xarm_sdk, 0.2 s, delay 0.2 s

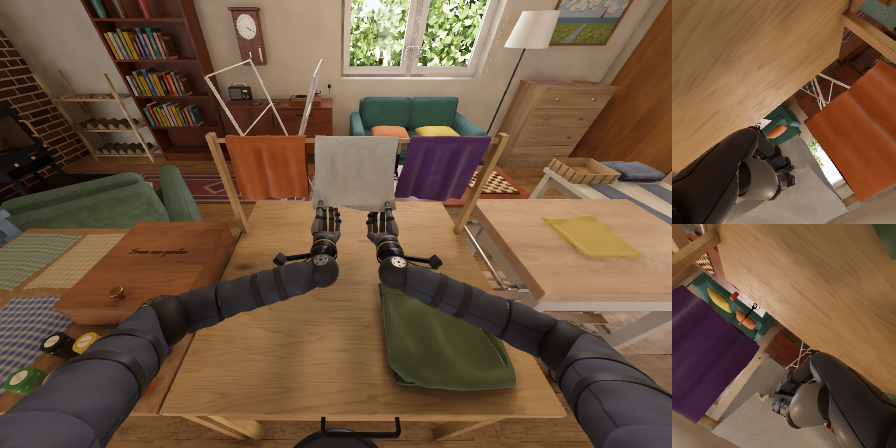R 657 -147 1042, 85 0 53, 53 0 -85, 0, tips 16 37 125, 21 49 125, 7 49 126, -12 47 121, -27 49 109. L 658 43 1046, 85 -1 53, -53 0 85, 0, tips 16 -40 125, 21 -52 126, 6 -49 126, -12 -48 123, -28 -50 109. Base. Head 0 41. Camera 134 0 1438, 75 0 -66, 0 -100 0
right.set_servo_cartesian([657.1, -146.9, 1041.5, -57.8, 0.1, -90.2])
right.set_gripper_position(0)
right.move_thumb(15.7, 37.1, 124.8)
right.move_index(21.3, 49.0, 125.2)
right.move_middle(6.8, 48.6, 126.0)
right.move_ring(-12.4, 46.7, 121.4)
right.move_little(-27.2, 49.0, 109.2)
left.set_servo_cartesian([658.1, 43.3, 1046.2, 58.2, 0.0, 89.7])
left.set_gripper_position(0)
left.move_thumb(15.6, -39.8, 125.1)
left.move_index(21.3, -51.9, 126.0)
left.move_middle(6.3, -48.6, 126.0)
left.move_ring(-12.4, -48.5, 122.6)
left.move_little(-27.9, -49.6, 108.8)
base.move(0.0, 0.0, 0.0)
head.move(0.0, 41.4)

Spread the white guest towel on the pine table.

right.set_servo_cartesian([657.1, -147.1, 1041.5, -57.9, 0.1, -90.1])
right.move_thumb(19.7, 75.5, 104.4)
right.move_index(18.3, 27.7, 114.0)
right.move_middle(4.9, 36.6, 118.8)
right.move_ring(-12.3, 46.4, 121.2)
right.move_little(-27.6, 49.7, 109.2)
left.set_servo_cartesian([658.0, 43.5, 1046.2, 58.2, 0.0, 89.6])
left.move_thumb(20.3, -78.8, 103.8)
left.move_index(19.2, -30.7, 115.7)
left.move_middle(4.8, -36.7, 119.5)
left.move_ring(-12.1, -47.8, 122.0)
left.move_little(-27.8, -49.5, 108.7)
base.move(0.1, 0.0, 0.0)
